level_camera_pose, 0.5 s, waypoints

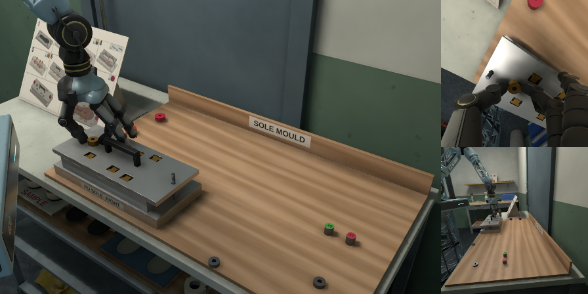R -326 618 990, 3 100 -1, 99 -3 -11, 25, tips 0 -26 174, 30 95 177, 0 23 178, -30 95 176. Base. Camera 729, 0 55 84, 100 0 0
R418654498503600499599497489025t500500500i500500500m500500500r500500500 B500500500

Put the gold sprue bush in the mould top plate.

R418650497503600499599497489033t500496501i500520489m500504500r500520489
